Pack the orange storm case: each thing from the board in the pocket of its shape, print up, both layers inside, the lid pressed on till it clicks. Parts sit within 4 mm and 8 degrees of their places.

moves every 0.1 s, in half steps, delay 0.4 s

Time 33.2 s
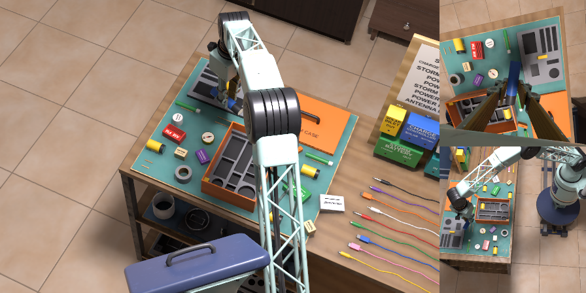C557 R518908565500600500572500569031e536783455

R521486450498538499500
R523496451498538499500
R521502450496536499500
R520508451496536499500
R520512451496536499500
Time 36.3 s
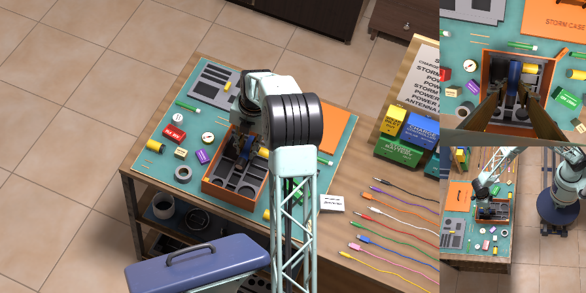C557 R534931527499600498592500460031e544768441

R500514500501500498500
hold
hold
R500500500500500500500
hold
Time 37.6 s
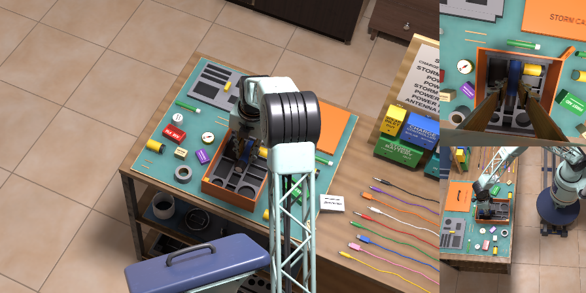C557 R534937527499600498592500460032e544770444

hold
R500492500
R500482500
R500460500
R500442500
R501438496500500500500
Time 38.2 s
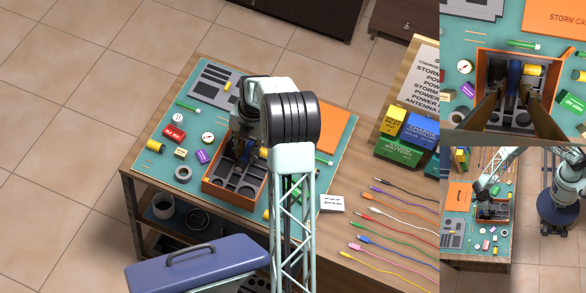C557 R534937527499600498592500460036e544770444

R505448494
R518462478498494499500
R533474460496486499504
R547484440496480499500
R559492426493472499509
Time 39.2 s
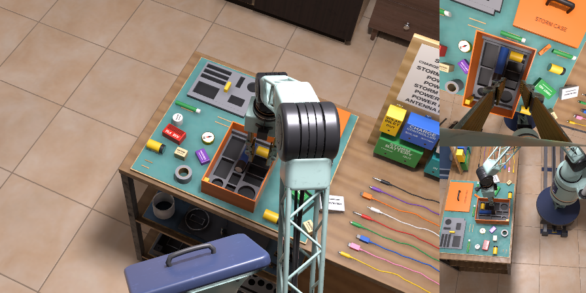C557 R546918511500600496598499478045e550757427

R569514414487466497500
R568518416487466497500
R565524419486466498500
R557524425487470497500
R550526437490476497500
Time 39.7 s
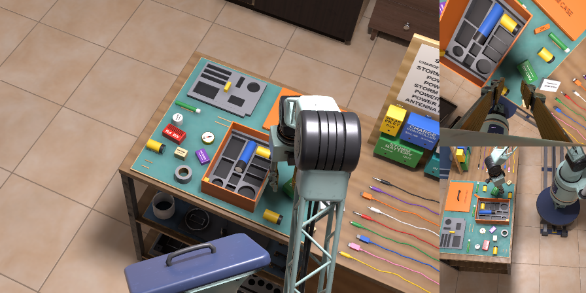C557 R565920487504599489599498513050e558750417

R537526453491484498500
R527528468494492498500
R515522482
R506514492
R501508498
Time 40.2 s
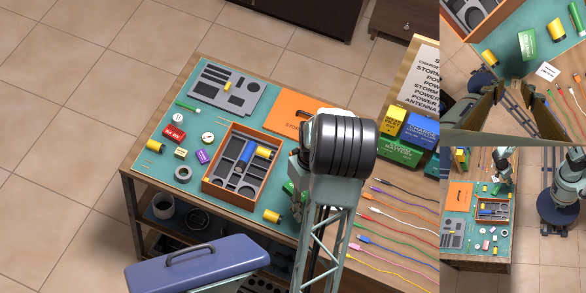C557 R580927467507598483592500539050e565748413

R500504500
hold
hold
R500510503
R502518504
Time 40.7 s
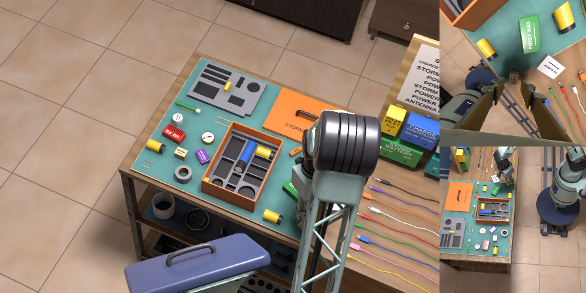C557 R583931464508598481591500541050e567750416

R502526504
R499526502
R499520502
R500512500
R500506500
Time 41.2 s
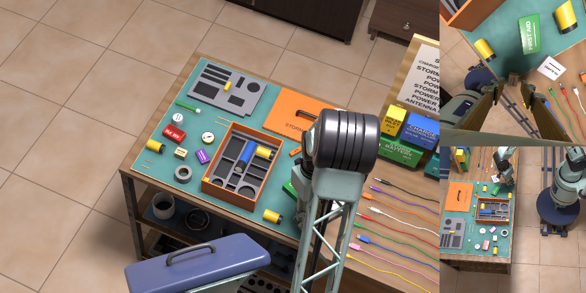C557 R584934465509598481591500541050e567751418

R500502500
hold
R500500500500500500471
R500500500
hold
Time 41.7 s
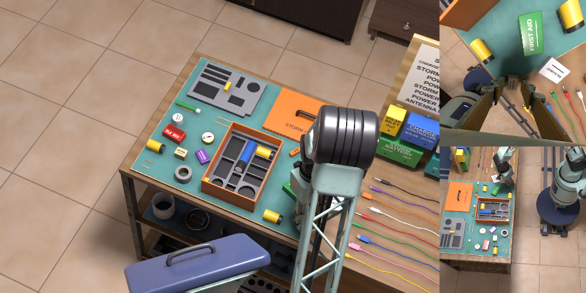C557 R584938465509598481591500541050e568754422

hold
hold
hold
hold
hold
R500490500
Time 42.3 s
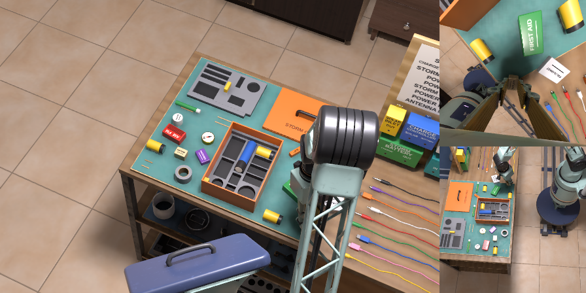C557 R584938465509598481591500541029e568754422

R499476502
R488458508502506501500
R475448518502512501500
R457444529500522500500
R442450545500530500500
R427456554500534503500
R420464558500536503500
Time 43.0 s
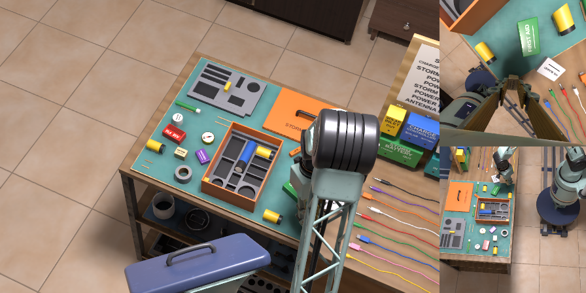C557 R582931466508598482592500538029e567751418

R416472560502536504500
R415476562502536504500
R415480562502536504500
R413486563502538504500
R416490563501536506500
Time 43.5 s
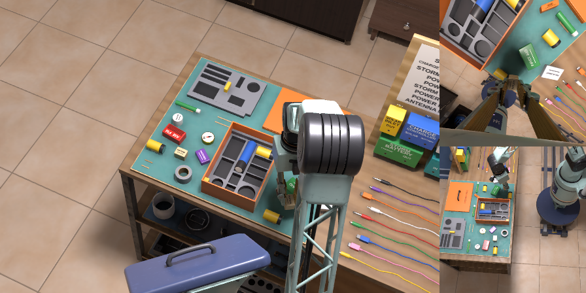C557 R563919479504598481600498510029e559749415

R418492561501534506500
R425500555502530504500
R436504546502524504500
R452506536503516505500
R464508527
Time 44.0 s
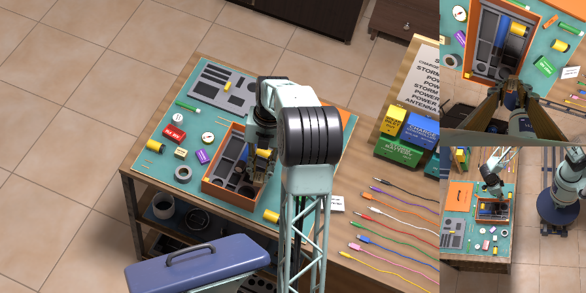C557 R540914496497598481597498476029e550753422

R479510516
R490510509502502501500
R496506505
R499504502
hold
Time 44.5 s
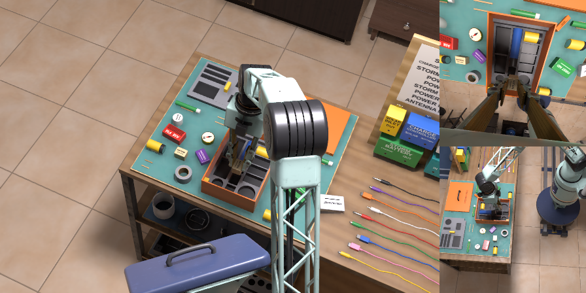C557 R526915506493598482592499461029e544759429

hold
hold
R500512500
R500526500
R500544500
R501554498
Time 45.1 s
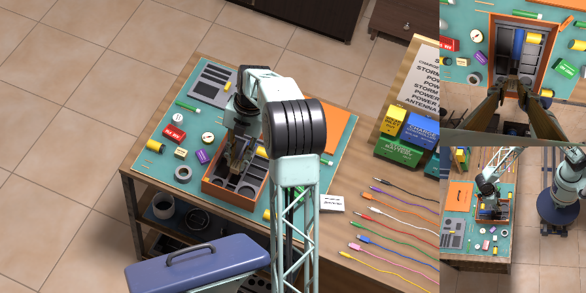C557 R525916507492598482592500460029e543759430

R500554500
R500542500
R500528500
R502524501
R500520500
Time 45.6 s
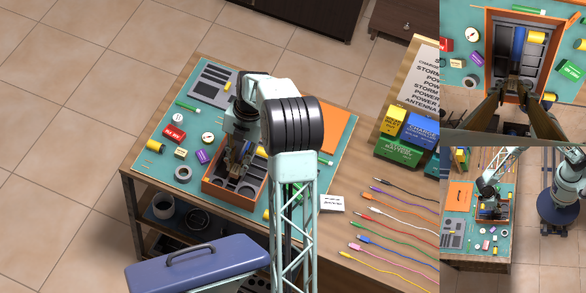C557 R525925507492598482592500460029e543763435

R500518500
R500514500
R500512500
hold
R501502498
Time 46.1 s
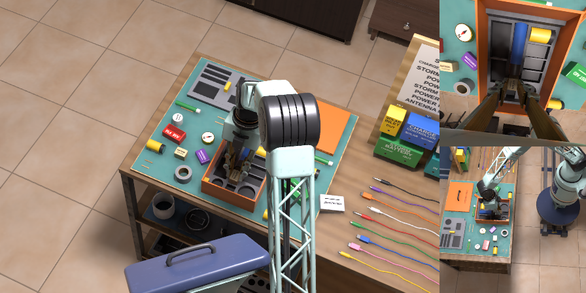C557 R525934507492598482592500460029e542767440

hold
R500500500
R500500500500500500510
R500500500500500500505
hold
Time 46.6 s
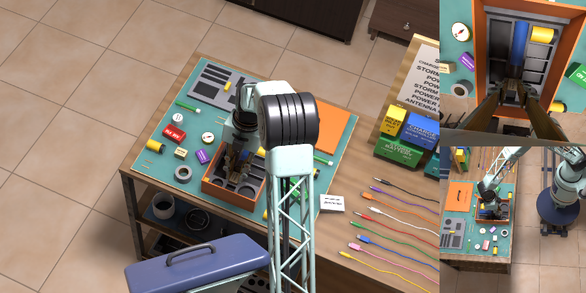C557 R525936507492598482592500460029e542768441

hold
hold
hold
R500498500
R500490500
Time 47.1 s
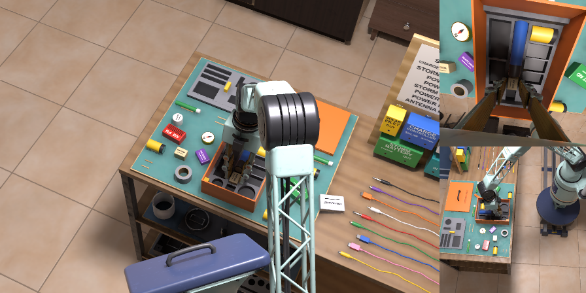C557 R525936507492598482592500460039e542768441

R500476500
R500456500
R500440500
R503438500
R511446499498502499505
R534458494500506497500
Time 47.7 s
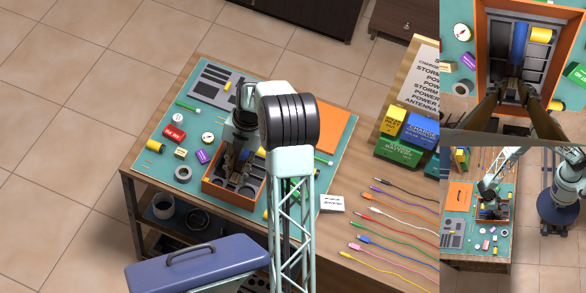C557 R525934507492598482592500460034e542767440

R557472488503512497540
R583486481507518495537
R597496477506522492540
R603504476508524491540
R604514478508524491531
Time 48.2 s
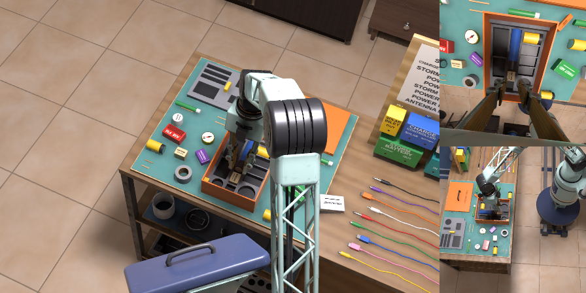C557 R529919506493598484591499458039e545759431

R603522476509522492500
R598532480510522491500
R582542483509520489500
R564546486506518492500
R542544491504512493500
